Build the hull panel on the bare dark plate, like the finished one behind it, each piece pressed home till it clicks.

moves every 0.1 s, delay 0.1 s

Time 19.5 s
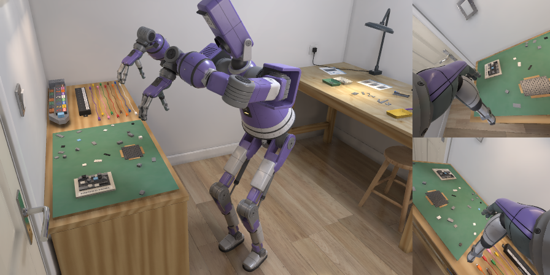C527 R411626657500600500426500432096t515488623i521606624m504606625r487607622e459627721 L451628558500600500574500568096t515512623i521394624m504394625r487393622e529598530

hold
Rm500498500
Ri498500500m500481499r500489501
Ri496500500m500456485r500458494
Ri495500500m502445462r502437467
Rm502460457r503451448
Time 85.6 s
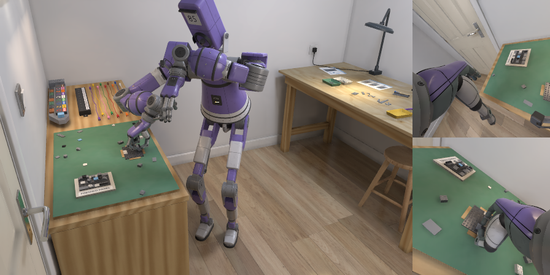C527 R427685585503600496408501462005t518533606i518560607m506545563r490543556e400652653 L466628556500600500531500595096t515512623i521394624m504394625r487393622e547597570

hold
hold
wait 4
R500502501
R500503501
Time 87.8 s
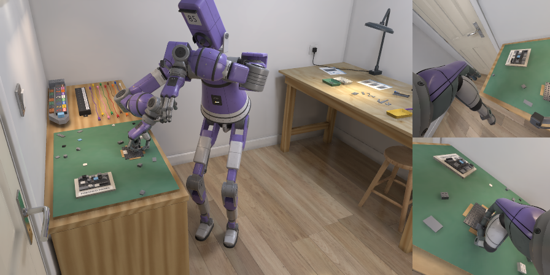C527 R427687585503600497408502461005t519533606i518559607m506545563r490543556e401653653 L466628556500600500531500595096t515512623i521394624m504394625r487393622e547598570

hold
R499501500t499509496i501492497m500500501
R500502500
Rt500503499i501497499
R500501500t500499500i500501500m500500499
R501498500502500502500t500498500i500502500m500500499e497491493
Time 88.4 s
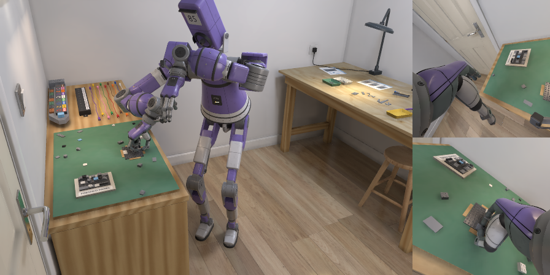C527 R427687585503600497408502461005t518533607i518559607m506545563r490543556e401653653 L466628556500600500531500595096t515512623i521394624m504394625r487393622e547597570

R501495499503500503500t499503499i500498500m500499511r500497510e495483487
R500494499502500503500t500510496i501492497m500499509r500498508e496486490
Rt501515493i502487494m500500504r500500503
Rt500499501i500500501m500500504r500500503
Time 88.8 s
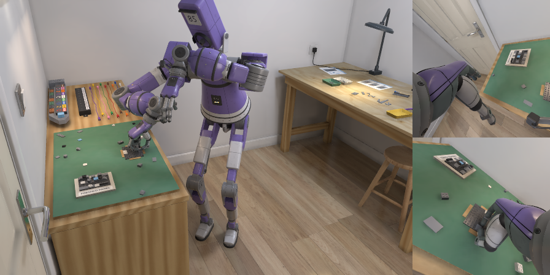C527 R427686585500600500408500461000t518536605i519557607m506544571r490540563e399648650 L466628556500600500531500595096t515512623i521394624m504394625r487393622e547598570

Rt499498503i500499503
hold
Rt499502501i500497501m500500501
Rt500504500i500498500
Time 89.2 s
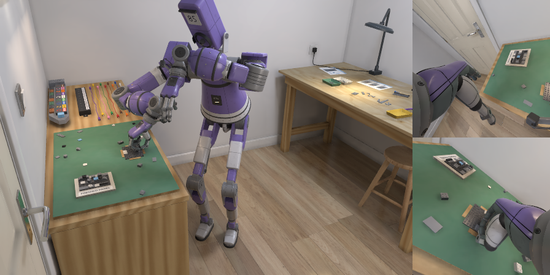C527 R427686585500600500408500461000t518538606i519553608m506543574r490540566e399648650 L466628556500600500531500595096t515512623i521394624m504394625r487393622e547598570

Rt500505500
R502502502t501503498i501496498m500500499r500500499
R504504504t501504497i501494497m500500497r500500497e499498500
R504509504t500501498i500496498
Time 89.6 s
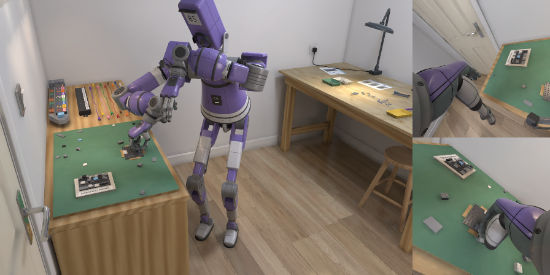C527 R427686585500600500408500461000t517541607i519552608m506543574r490540566e400648650 L466628556500600500531500595096t515512623i521394624m504394625r487393622e547598570

R502515502t500502499m500500497r500500497
R502520502t501504498i501496498m500500497r500500497
R502523502t502510495i502491496m500500497
R502524502503499499500t502515493i502487494m500500497r500501497
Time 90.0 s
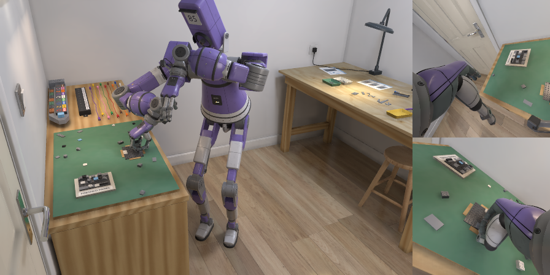C527 R428687586499600497408498462000t518540604i520551605m507543570r490540562e399648650 L466628556500600500531500595096t515512623i521394624m504394625r487393622e547597570

Rm500500497
Rm500500497r500501497
R499502498500500500500i502487495m500500497
Rm500500497r500501498
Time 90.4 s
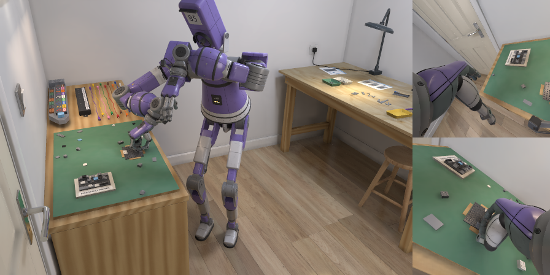C527 R428688586498600496407497462000t518540603i520551604m507544566r490541559e399649651 L466628556500600500531500595096t515512623i521394624m504394625r487393622e547598570

Rm500501498r500501498
Ri503487492
Rm500501499r500501499
R500503500
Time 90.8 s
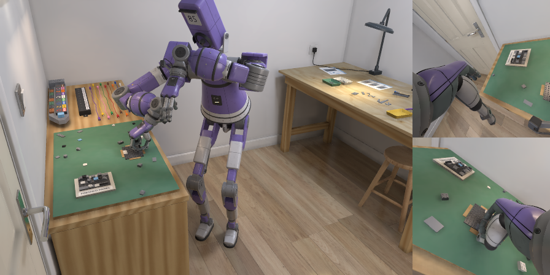C527 R427687585498600495407496462000t517541605i520550606m507544563r490542556e399649650 L466628556500600500531500595096t515512623i521394624m504394625r487393622e547598570

R500502500
Rt502514491
R500500501i503488492
R500497500t501507496i501495496m500500502r500499503
R500493499501499500500t500496499i499507499m500499507r500497506
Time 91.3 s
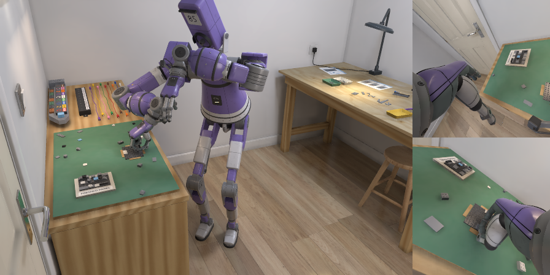C527 R428687585498600496408497462000t517540606i519550607m507545563r490543556e399649650 L466628556500600500531500595096t515512623i521394624m504394625r487393622e547598570

R500489495501496500500t500488501i498515501m500500507r500499507
R500487490500491500500i498514502m500499505r500499506
R501488482501484500500t500491502m499500502r500499505
R501490475501478499500t500497500m499499504r500499503
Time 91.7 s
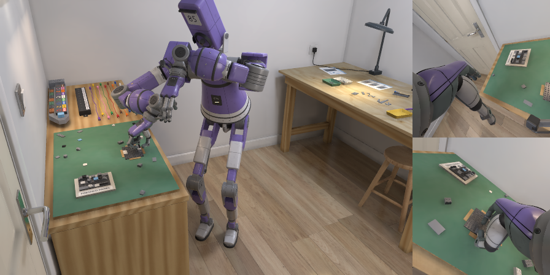C527 R428683582499600497411497454009t517530606i518564608m507544570r490541564e399647649 L466628556500600500531500595096t515512623i521394624m504394625r487393622e547598570

R502495468501473499500i500501500
R501498465501470500500m500500502e496488497
R502501465502469500500m500501501e497489496
R502501467501471500500e499492495
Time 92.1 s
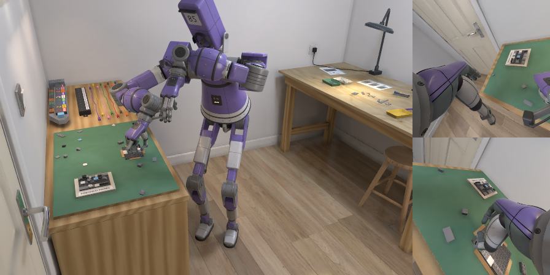C527 R429680569500600499435499424012t517528606i517566608m506543573r490540566e398643648 L466628556500600500531500595096t515512623i521394624m504394625r487393622e547598570

R502502471500474500500m500500501
R501502477500480500500 L500501500
R501502485500487500500
R501503492500493500500
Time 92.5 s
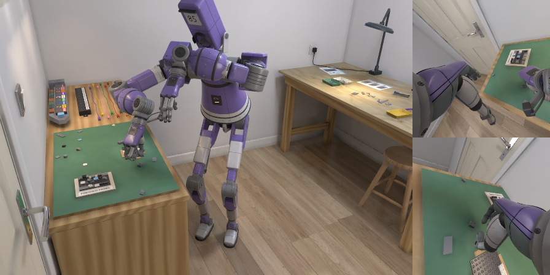C527 R429681559500600501463501407012t517528606i517566608m506543574r490540566e398640645 L466628556500600500531500595096t515512623i521394624m504394625r487393622e547598570

hold
R500501499
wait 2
R501501499
R504505495
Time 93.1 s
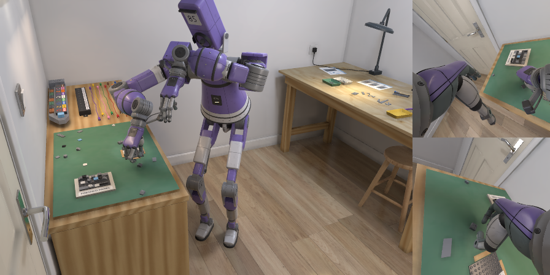C527 R430682557499600501467500406012t517528606i517566608m506543574r490540566e398640645 L466628556500600500531500595096t515512623i521394624m504394625r487393622e547598570

R507509491500499499500
R506511493
R503511497499500500500
R500508500
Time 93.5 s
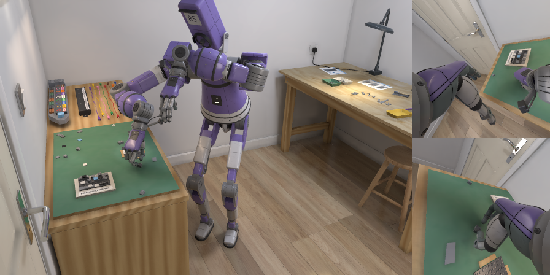C527 R432685555500600501468501405012t517528606i517566608m506543574r490540566e400642642 L466628556500600500531500595096t515512623i521394624m504394625r487393622e547598570

R500505500
hold
hold
Rt500503500i500497500
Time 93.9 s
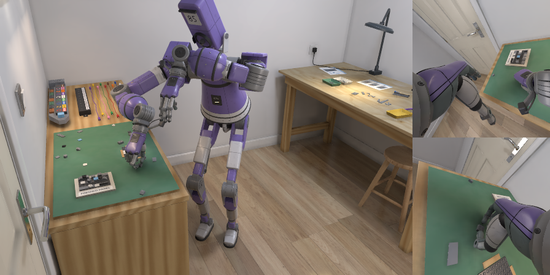C527 R432687554500600500467500405012t517528606i517566608m506543574r490540566e400643643 L466628556500600500531500595096t515512623i521394624m504394625r487393622e547598570

Rt500505500i500495500
Ri500495500
Ri501494500
Ri501494499
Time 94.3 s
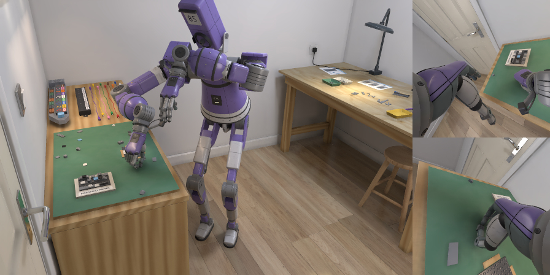C527 R432687554500600500467500405005t517533606i518562608m506543574r490540566e400643643 L466628556500600500531500595096t515512623i521394624m504394625r487393622e547598570

Rt500501500i501494499
Rt500499499i500498498
Rt501503498i501497498m500500497r500500497
Ri501497497
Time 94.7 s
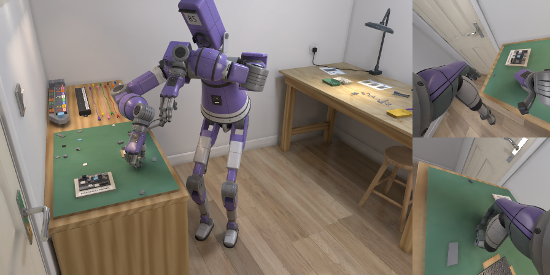C527 R432687554500600500467500405005t517532606i518559608m506543574r490540566e400643643 L466628556500600500531500595096t515512623i521394624m504394625r487393622e547598570

Rt501505498i501495498m500500497r500500497
R500500500m500500497r500500497
R500497500m500500497r500500497
R500492500m500500497r500500497
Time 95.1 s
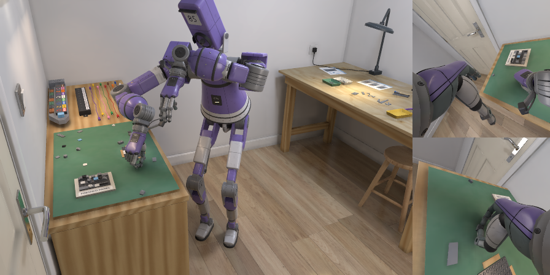C527 R432687555500600500467500405004t518533606i519559608m506543570r490540562e400643643 L466628556500600500531500595096t515512623i521394624m504394625r487393622e547598570

R499485500
R500481500m500500497r500501497
R500486500
Rm500500497r500501498
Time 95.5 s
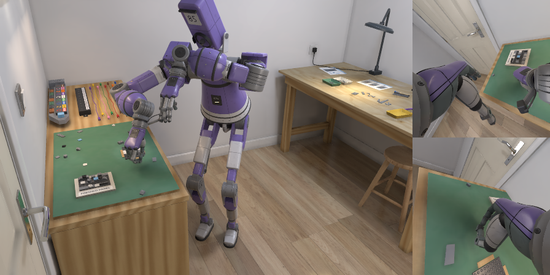C527 R432681555500600500467500405004t518533607i519559608m506543566r490541558e400641642 L466628556500600500531500595096t515512623i521394624m504394625r487393622e547598570

hold
R500500499t500505497m500501498r500501499
R500500500
R497500505500504500500
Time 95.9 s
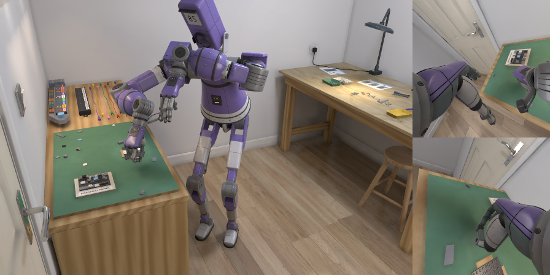C527 R432680554500600500467500405004t518533607i519559608m506544564r490542557e400641642 L466628556500600500531500595096t515512623i521394624m504394625r487393622e547598570

R492500512500509500500m500501499r500501499
R485501522500516499500e493497514
R481502530500521499500e491497519
R475502538500528499500e490498523
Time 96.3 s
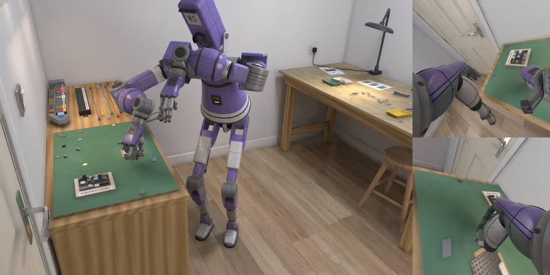C527 R427681561501600499452500412005t518533606i519559608m506545563r490543556e398641645 L466628556500600500531500595096t515512623i521394624m504394625r487393622e547598570

R471503545501533499500e490498526
R470503546501533500500
R471503544500532500500
R476505536500527500500
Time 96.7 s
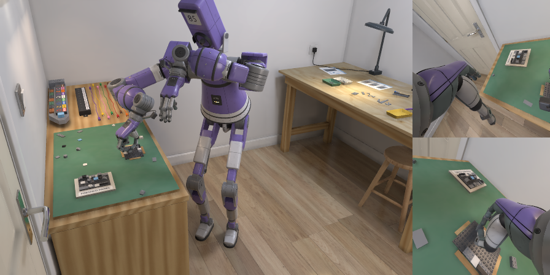C527 R416682578501600499419500441005t518533606i519559608m506545562r490543555e394639656 L466628556500600500531500595096t515512623i521394624m504394625r487393622e547597570

R482506527500520500500
R490506517501512500500
R495505508501506500500
R498503502
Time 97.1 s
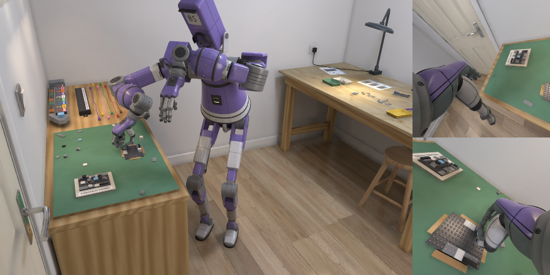C527 R409684588501600498407501463005t518533606i519559608m506545562r490543555e392639663 L466628556500600500531500595096t515512623i521394624m504394625r487393622e547598570

hold
R500500500
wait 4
R500502499500501500500
R501503499
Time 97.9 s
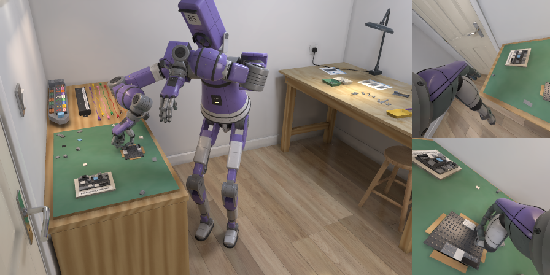C527 R409684588501600499407501464005t518533606i519559608m506545562r490543555e392639663 L466628556500600500531500595096t515512623i521394624m504394625r487393622e547597570

R501504499501501500500
hold
R500502499
hold
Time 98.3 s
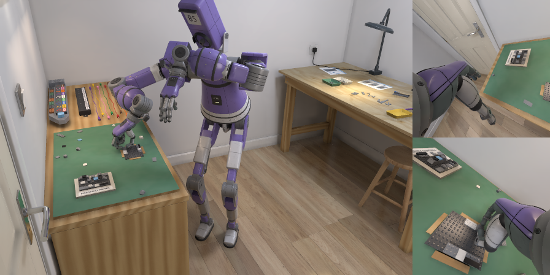C527 R409686588501600499406501465005t518533606i519559608m506545562r490543555e393640662 L466628556500600500531500595096t515512623i521394624m504394625r487393622e547597570

hold
hold
R499500500
hold
R498500499
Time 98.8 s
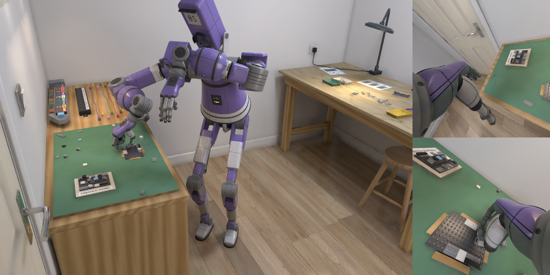C527 R409686588501600499406501465005t518533606i519559608m506545562r490543555e393640662 L466628556500600500531500595096t515512623i521394624m504394625r487393622e547598570

R498500499
hold
hold
hold
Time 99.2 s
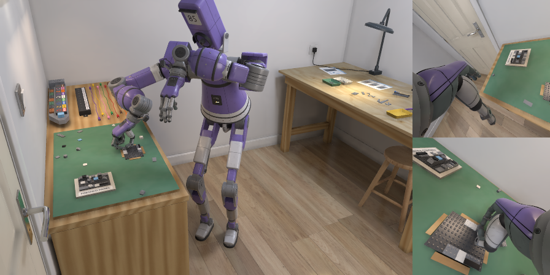C527 R409686588501600499406501465005t518533606i519559608m506545562r490543555e393640662 L466628556500600500531500595096t515512623i521394624m504394625r487393622e547598570

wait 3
R499502500t500509495i501491495m500500501r500500501
Rt501509496i501491496
R500502500t501503499i501497499
R500500500t500499500i501500500m500500499r500500499
R500498500t500498500i500502500m500500499r500500499
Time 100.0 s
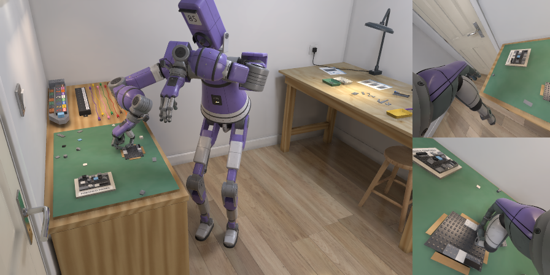C527 R409686588501600499406501465005t518533607i518559609m506545563r490543556e393640662 L466628556500600500531500595096t515512623i521394624m504394625r487393622e547597570

R500495500501500501500t500497501i500503500
Rt500499500i499504500m500499503r500499502
Ri499502500m500499506r500498506
Rt500501499r500497507
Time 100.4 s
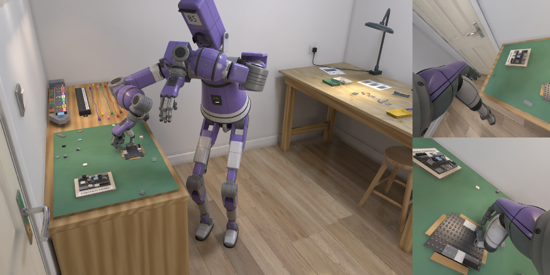C527 R409684588500600500406500465009t518530607i518562608m506545563r490543556e393640661 L466628556500600500531500595096t515512623i521394624m504394625r487393622e547598570

Rt500505500i501494500m500499509r500498508
Rt500505500
Ri501494499
Rt500502500i501494499
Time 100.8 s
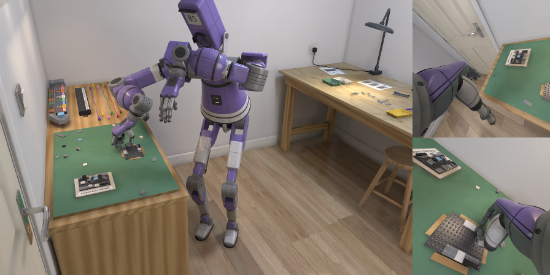C527 R409684588500600500406500465002t518534607i519558609m506543573r490540565e393640661 L466628556500600500531500595096t515512623i521394624m504394625r487393622e547597570

Ri500494500
Rt500502500i500495500
Rt500503500
Rt500503500
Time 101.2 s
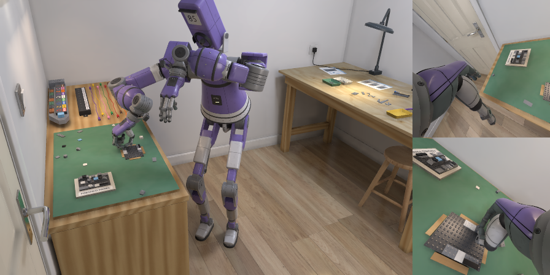C527 R409684588500600500406500465000t518537607i519552608m506543574r490540566e393640661 L466628556500600500531500595096t515512623i521394624m504394625r487393622e547597570

R502500501t500504500
R504502503t500505499
R505506504t500504497i501496497m500500499r500501499
R503511503t500502498i501496498m500500497r500500498
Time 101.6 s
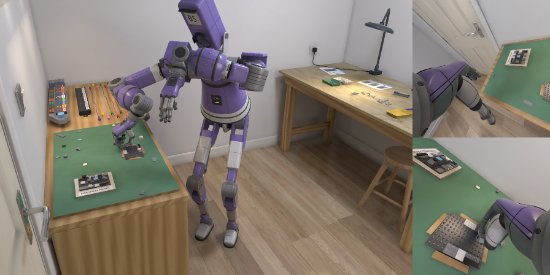C527 R410684588500600500406500465000t518540607i519552608m506543574r490540566e393640661 L466628556500600500531500595096t515512623i521394624m504394625r487393622e547597570

R502517501i500497499r500500497
R501520501t501504498i501496499m500500497r500500497
R502522501t501505498i501496499m500500497
Rt501506499i501495500r500501498
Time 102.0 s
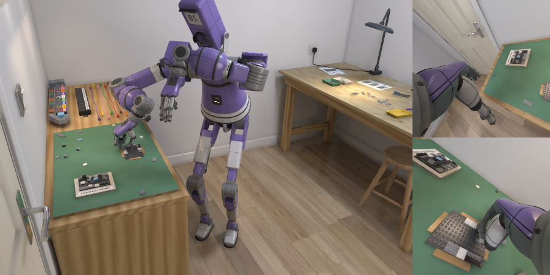C527 R410686589499600498406498466000t518539604i520550605m506543571r490540563e393641662 L466628556500600500531500595096t515512623i521394624m504394625r487393622e547597570

Rt500507499i500494500m500501498
R503520500
Rt501508499i500493500r500501499
R502514501t501507499i501495500e500500498
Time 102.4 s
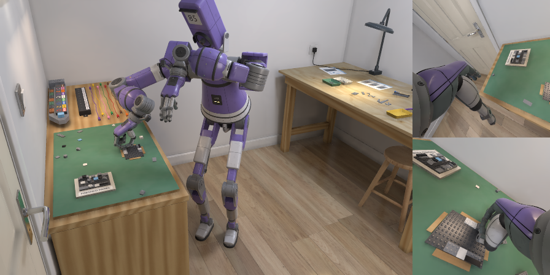C527 R410686589499600497406498466000t518539603i520550604m506544568r490541561e393641662 L466628556500600500531500595096t515512623i521394624m504394625r487393622e547598570

R502502501t500502501i500501502m500500502r500499502
R501494501t500494503i499509503m500499505r500499505
R499491501t499488502i497515503m500500505r500499505
R493490506501503500500i497513501m500500504
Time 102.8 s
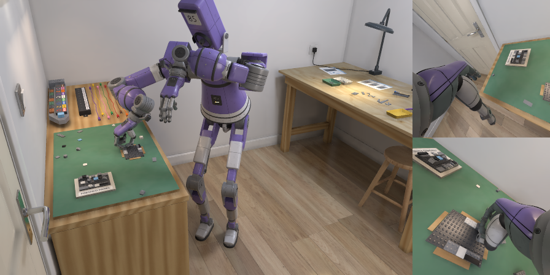C527 R410685589500600499406500465000t518539605i520553606m506544570r490541563e392640661 L466628556500600500531500595096t515512623i521394624m504394625r487393622e547598570

R486491512500506500500
R476492519500510500500
R466494526500513500500t500499500
R460497532500516500500
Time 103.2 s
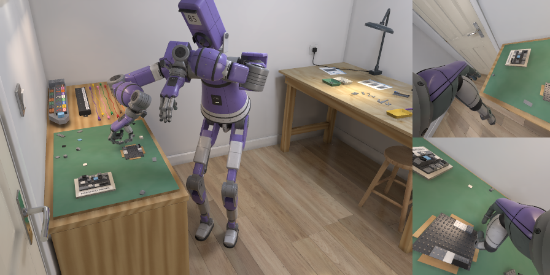C527 R405681593500600500404500472012t517529606i517566608m506544574r490540566e391637666 L466628556500600500531500595096t515512623i521394624m504394625r487393622e547597570

R455498535500518500500
R454499536500519500500
R455500536501519500500
R454500536501519500500
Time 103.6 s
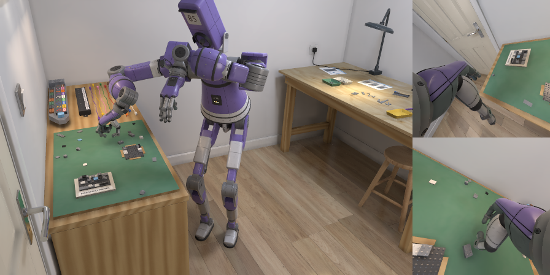C527 R387680607501600499400501497012t517528606i517566608m506544574r490540566e388628680 L466628556500600500531500595096t515512623i521394624m504394625r487393622e547597570

R453500537500518501500
R454500537500518501500
R455500536500518500500
R456501534500518500500
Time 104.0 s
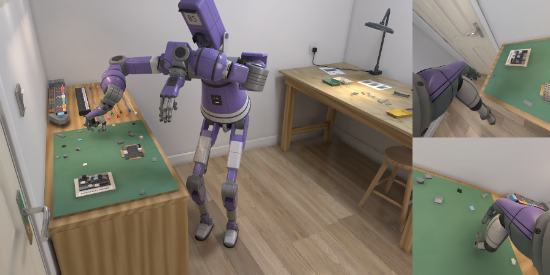C527 R367680622500600500403500523012t517528606i517566608m506544574r490540566e388619691 L466628556500600500531500595096t515512623i521394624m504394625r487393622e547598570

R458502533500517500500
R466504528501514500500
R474505521500511501500
R484506512500506501500
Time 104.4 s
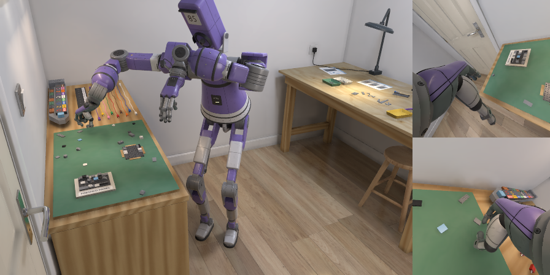C527 R350681635501600500411501546012t517528606i517566608m506544574r490540566e389614695 L466628556500600500531500595096t515512623i521394624m504394625r487393622e547598570

R492506506500503501500
R498504502
R500502500
hold
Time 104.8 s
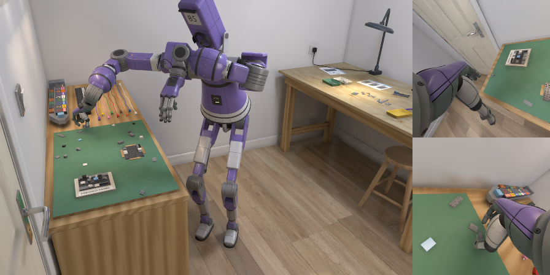C527 R346683638500600499414500551012t517528606i517566608m506544574r490540566e389614695 L466628556500600500531500595096t515512623i521394624m504394625r487393622e547598570

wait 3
R496505496
R492510493501500499500
R493513494
R497511497500500500500
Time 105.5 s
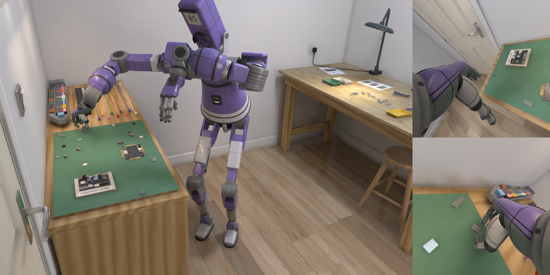C527 R344685637500600500414500551012t517528606i517566608m506544574r490540566e389616693 L466628556500600500531500595096t515512623i521394624m504394625r487393622e547597570

R500508500
R500504500
R500502500
R500501500
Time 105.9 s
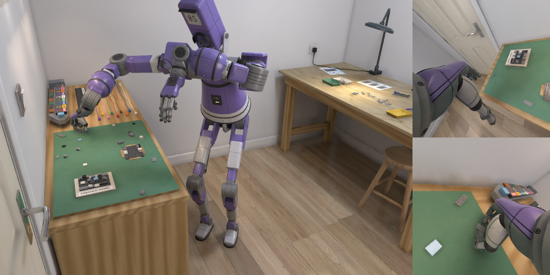C527 R344689636500600500414500551012t517528606i517566607m506544574r490540566e388618692 L466628556500600500531500595096t515512623i521394624m504394625r487393622e547597570

Rt500503500i500498501
Rt500505500i500496501
Ri500496500
Ri500495500
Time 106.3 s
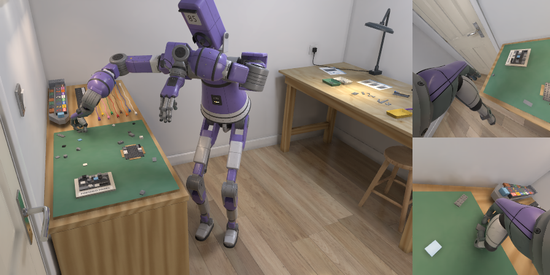C527 R344689636500600500414500551008t517531606i518564608m506544574r490540566e388618692 L466628556500600500531500595096t515512623i521394624m504394625r487393622e547597570

Ri500495500
Rt500501500i500496500
Ri500500501
Rt500500499i500499499m500500499
Rt501502498i501496498m500500497r500500497
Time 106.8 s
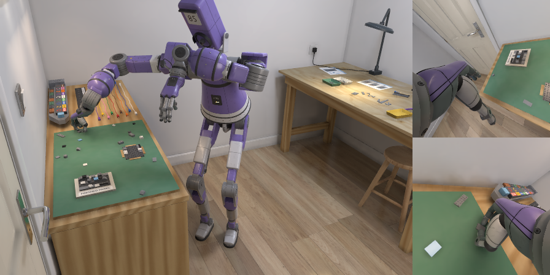C527 R344689636500600500414500551004t517533607i518560608m506544574r490540566e388618692 L466628556500600500531500595096t515512623i521394624m504394625r487393622e547598570

Rt501503498
Rt501505498i501495498m500500497r500500497
Rm500500497r500500497
Rm500500497
